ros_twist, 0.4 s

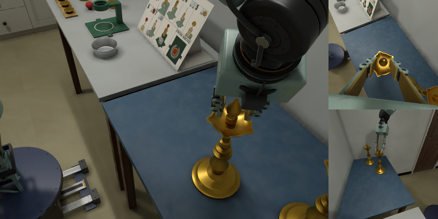R 651 682 295, -36 27 -89, 60 80 1, 52. Camera 970 332 730, -63 34 -70, 46 89 2

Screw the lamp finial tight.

twist: {linear: {x: -0.007, y: 0.004, z: 0.003}, angular: {x: -0.43, y: -0.55, z: 0.01}}
gripper: {position: 0.052}
